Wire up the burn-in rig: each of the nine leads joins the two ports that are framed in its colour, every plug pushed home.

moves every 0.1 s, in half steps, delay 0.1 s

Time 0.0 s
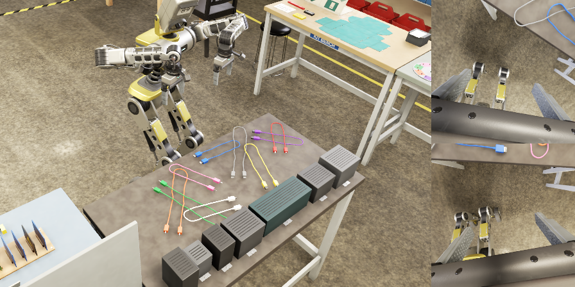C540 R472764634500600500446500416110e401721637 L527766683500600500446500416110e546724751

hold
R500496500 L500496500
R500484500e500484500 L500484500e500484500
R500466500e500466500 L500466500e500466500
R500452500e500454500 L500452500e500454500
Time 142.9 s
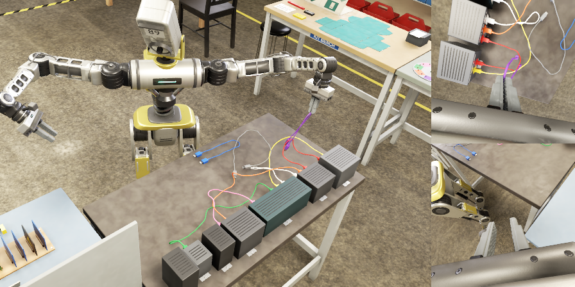C540 R363767559571571500500500400026e335729630 L619751604493599492427500569003e590729664

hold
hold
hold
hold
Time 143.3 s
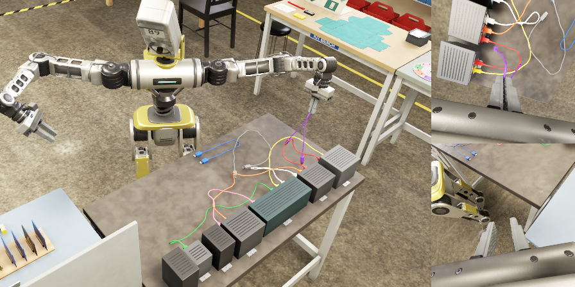C540 R363767559571571500500500400026e335729630 L619751604493599492427500569003e590729664

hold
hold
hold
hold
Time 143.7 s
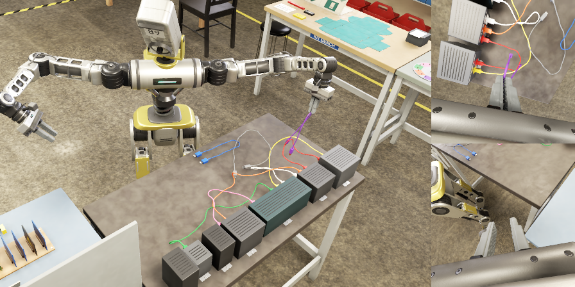C540 R363767559571571500500500400026e335729630 L619751604493599492427500569003e590729664

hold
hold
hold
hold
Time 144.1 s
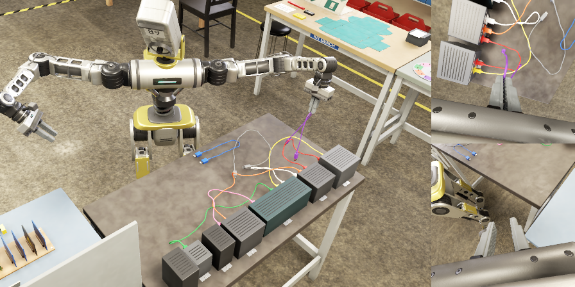C540 R363767559571571500500500400026e335729630 L619751604493599492427500569003e590729664

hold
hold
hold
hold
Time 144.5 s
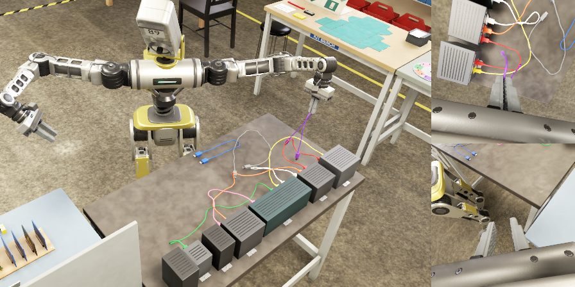C540 R363767559571571500500500400026e335729630 L619751604493599492427500569003e590729664

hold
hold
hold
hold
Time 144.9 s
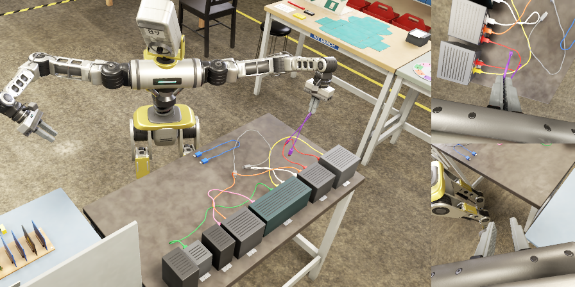C540 R363767559571571500500500400026e335729630 L619751604493599492428500569003e590729664

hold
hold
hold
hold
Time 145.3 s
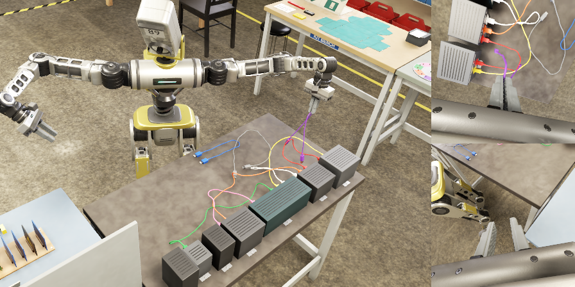C540 R363767559571571500500500400026e335729630 L619751604493599492427500569003e590729664

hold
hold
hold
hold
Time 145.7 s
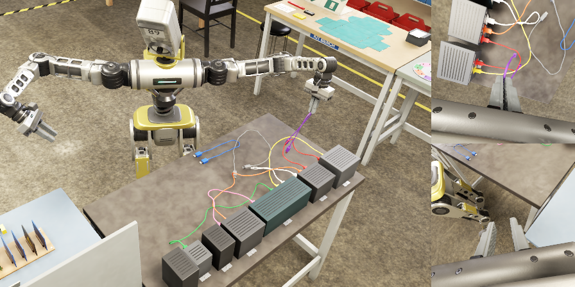C540 R363767559571571500500500400026e335729630 L619751604493599492427500569003e590729664

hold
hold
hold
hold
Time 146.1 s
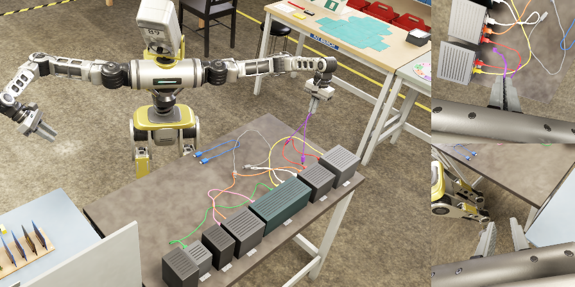C540 R363767559571571500500500400026e335729630 L619751604493599492427500569003e590729664

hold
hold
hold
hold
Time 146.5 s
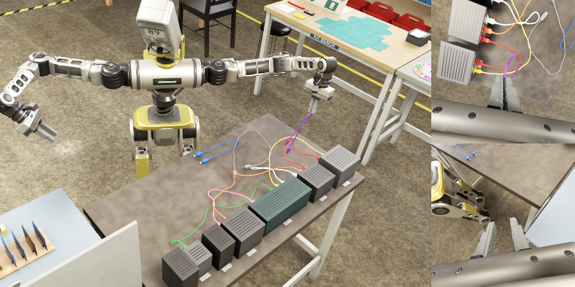C540 R363767559571571500500500400026e335729630 L619751604493599492427500569003e590729664

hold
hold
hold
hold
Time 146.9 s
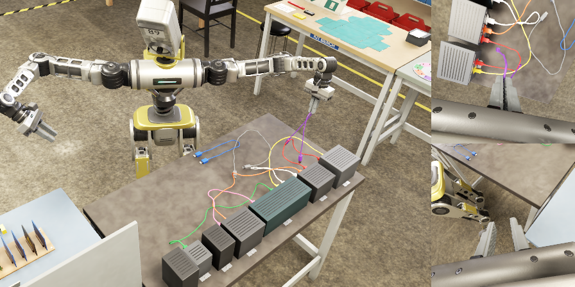C540 R363767559571571500500500400026e335729630 L619751604493599492427500569003e590729664

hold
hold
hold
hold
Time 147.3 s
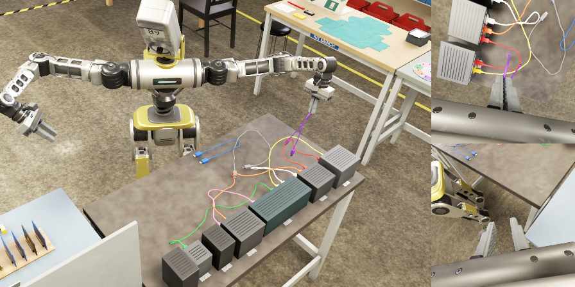C540 R363767559571571500500500400026e335729630 L619751604493599492427500569003e590729664

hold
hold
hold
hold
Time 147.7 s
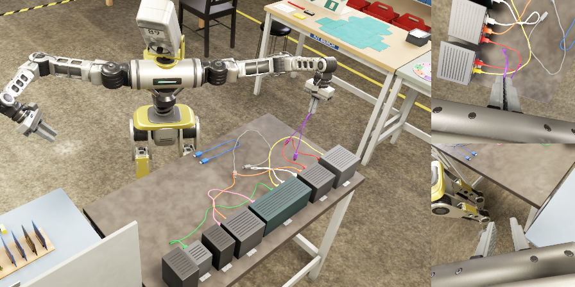C540 R363767559571571500500500400026e335729630 L619751604493599492427500569003e590729664

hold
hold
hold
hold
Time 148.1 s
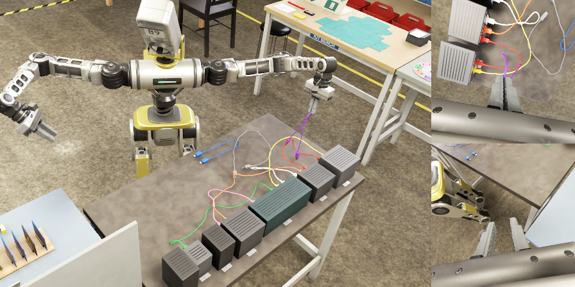C540 R363767559571571500500500400026e335729630 L619751604493599492427500569003e590729664

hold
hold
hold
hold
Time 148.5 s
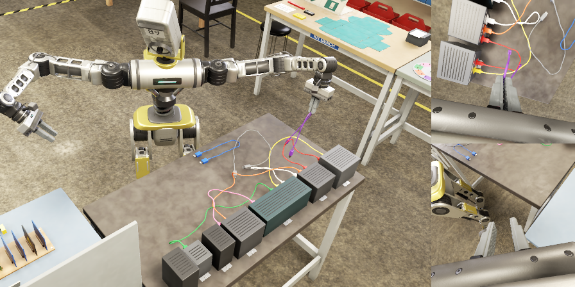C540 R363767559571571500500500400026e335729630 L619751604493599492427500569003e590729664

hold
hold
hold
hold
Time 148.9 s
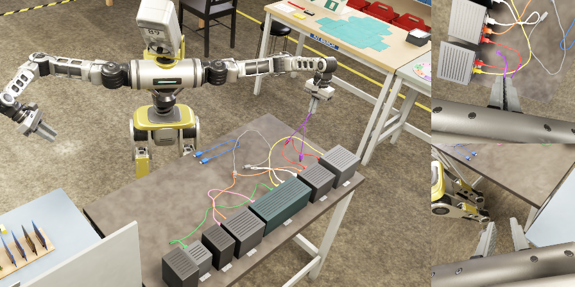C540 R363767559571571500500500400026e335729630 L619751604493599492427500569003e590729664

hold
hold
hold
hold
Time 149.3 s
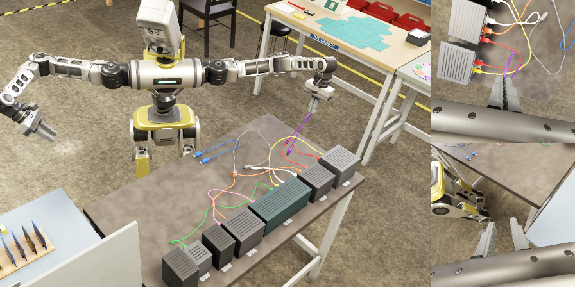C540 R363767559571571500500500400026e335729630 L619751604493599492427500569003e590729664

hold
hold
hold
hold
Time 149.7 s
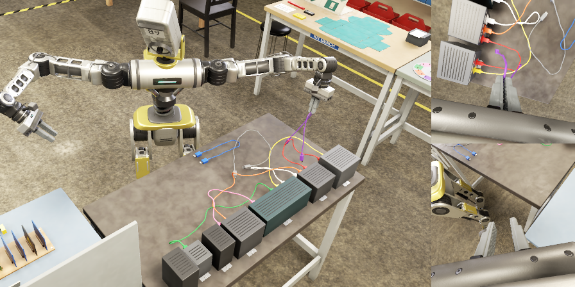C540 R363767559571571500500500400026e335729630 L619751604493599492427500569003e590729664

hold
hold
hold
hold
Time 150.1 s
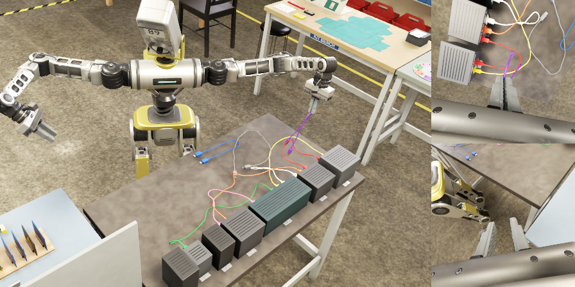C540 R363767559571571500500500400026e335729630 L619751604493599492427500569003e590729664

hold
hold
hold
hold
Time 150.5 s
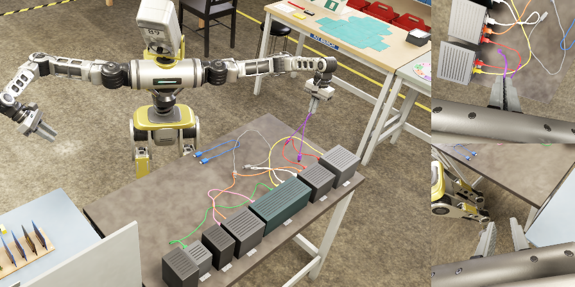C540 R363767559571571500500500400026e335729630 L619751604493599492427500569003e590729664

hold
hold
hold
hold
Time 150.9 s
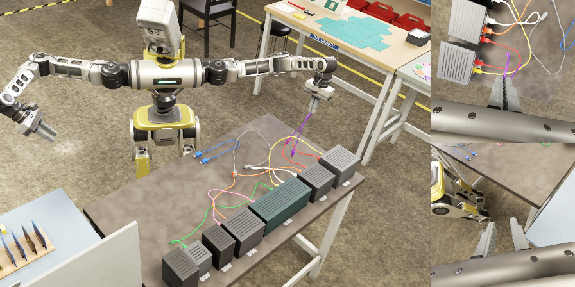C540 R363767559571571500500500400026e335729630 L619751604493599492427500569003e590729664

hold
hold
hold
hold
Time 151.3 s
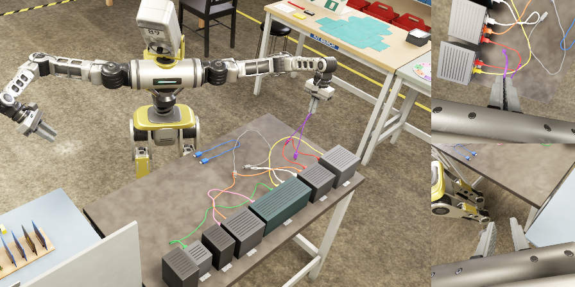C540 R363767559571571500500500400026e335729630 L619751604493599492427500569003e590729664

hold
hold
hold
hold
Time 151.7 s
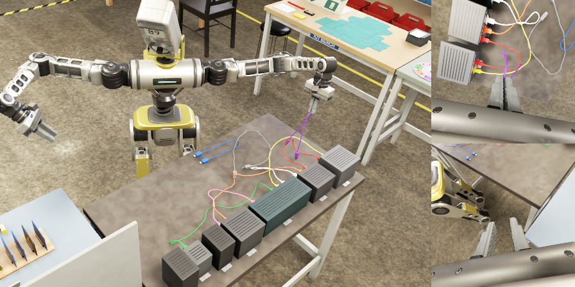C540 R363767559571571500500500400026e335729630 L619751604493599492427500569003e590729664

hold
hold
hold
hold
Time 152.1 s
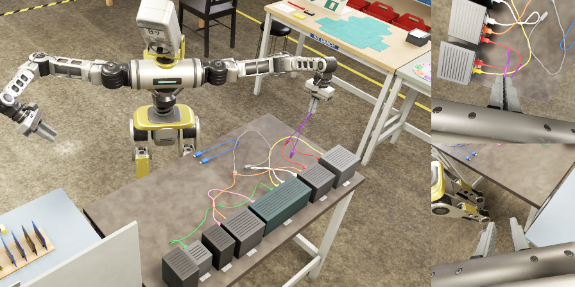C540 R363767559571571500500500400026e335729630 L619751604493599492427500569003e590729664

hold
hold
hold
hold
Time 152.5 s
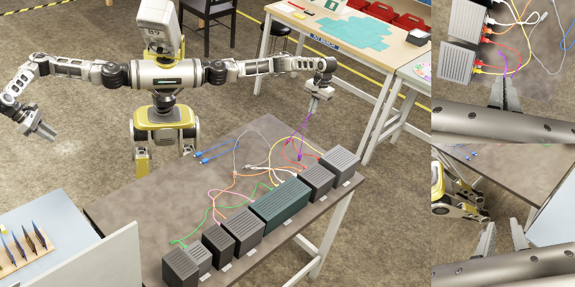C540 R363767559571571500500500400026e335729630 L619751604493599492427500569003e590729664

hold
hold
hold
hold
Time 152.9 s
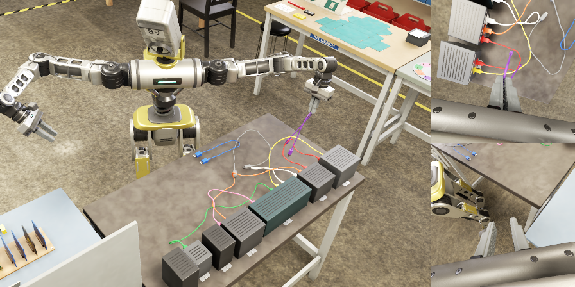C540 R363767559571571500500500400026e335729630 L619751604493599492427500569003e590729664

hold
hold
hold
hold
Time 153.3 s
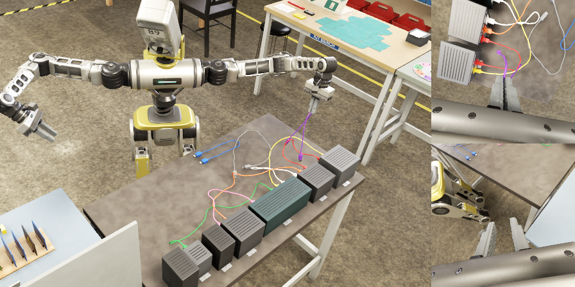C540 R363767559571571500500500400026e335729630 L619751604493599492427500569003e590729664

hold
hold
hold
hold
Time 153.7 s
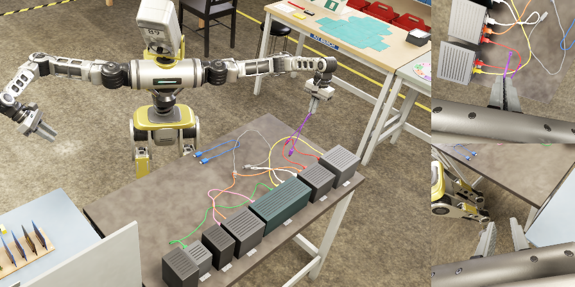C540 R363767559571571500500500400026e335729630 L619751604493599492427500569003e590729664

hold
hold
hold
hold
